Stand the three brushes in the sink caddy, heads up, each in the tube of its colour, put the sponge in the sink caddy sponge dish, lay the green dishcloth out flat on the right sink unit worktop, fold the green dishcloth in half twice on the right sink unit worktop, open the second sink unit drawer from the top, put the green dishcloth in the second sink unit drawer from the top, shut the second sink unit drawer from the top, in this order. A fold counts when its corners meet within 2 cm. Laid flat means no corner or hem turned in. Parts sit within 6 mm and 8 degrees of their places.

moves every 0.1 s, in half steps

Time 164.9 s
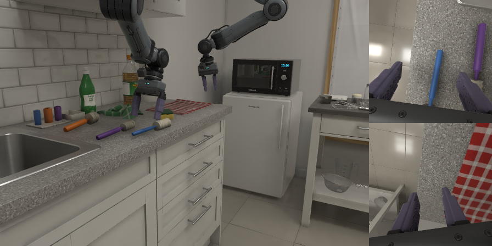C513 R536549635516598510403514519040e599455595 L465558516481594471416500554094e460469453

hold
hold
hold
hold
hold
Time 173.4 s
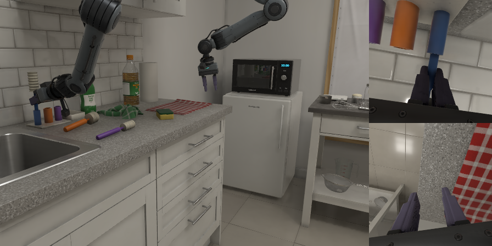C513 R536549635516598510403515519040e599455595 L350550553419534547450500413012e441473479

hold
hold
hold
hold
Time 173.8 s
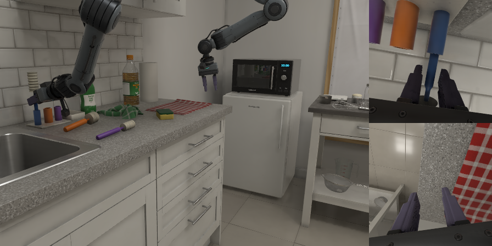C513 R536549635516598510403515519040e599455595 L350550553419534547450500413030e441473479

L501500499
L514498492
L530496482
L551496473496502501500
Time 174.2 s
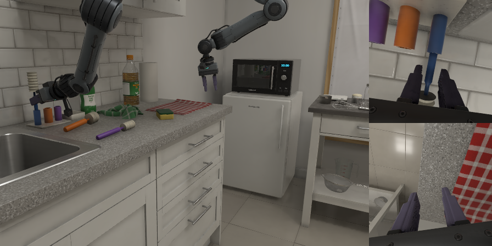C513 R536549635516598510403515519040e599455595 L355550550419535547450499413030e442473476

L566496467489506500517
L564500471480508500500
L551504481472510500500
L540506495469510500500
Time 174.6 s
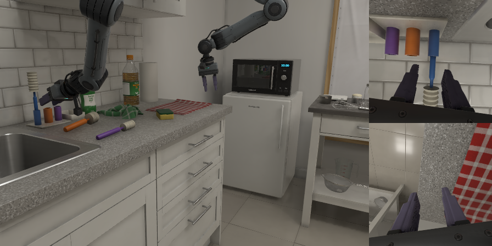C513 R536549635516598510403515519040e599455595 L368550545422543545445485418046e445470464

L528508500466512499500
L523510503465512498500
L520508503465512498500
L520508503465512498500e482490498
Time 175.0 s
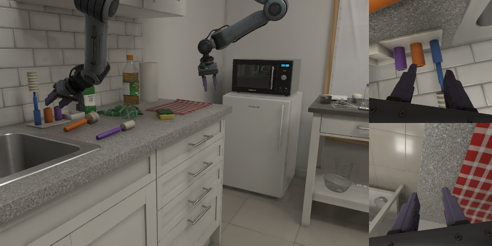C513 R536549635516598510403515519040e599455595 L374552545427557538436463432047e442466461

L521510502465512498500e480490503
L520510503465512498500
L521510505466512497500
L521508505468514495500
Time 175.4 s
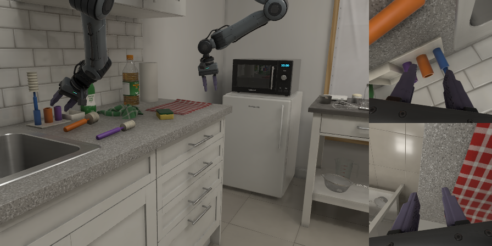C513 R536549635516598510403515519040e599454596 L378554546431566529431450448047e440465462

L520508503468514492500
L520510503466516491500
L521510505468516490500
L521510505469516488500
